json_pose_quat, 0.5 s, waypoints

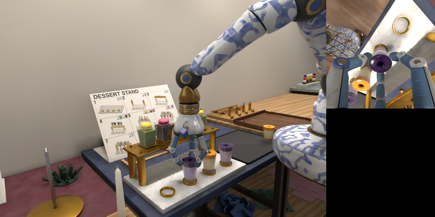R 301 437 94, -1 1 -100, 99 12 0, 43, tips 0 -29 146, 25 15 146, -26 14 146. Base. Camera -156 869 399, 78 -58 -22, -60 -80 -4
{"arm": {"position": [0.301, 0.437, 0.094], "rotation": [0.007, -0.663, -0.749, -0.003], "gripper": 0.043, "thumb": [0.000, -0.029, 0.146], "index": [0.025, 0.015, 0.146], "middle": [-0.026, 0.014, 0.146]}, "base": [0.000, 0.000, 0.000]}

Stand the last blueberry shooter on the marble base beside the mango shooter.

{"arm": {"position": [0.301, 0.437, 0.091], "gripper": 0.028, "thumb": [0.000, -0.028, 0.146], "index": [0.025, 0.014, 0.147], "middle": [-0.026, 0.014, 0.147]}}
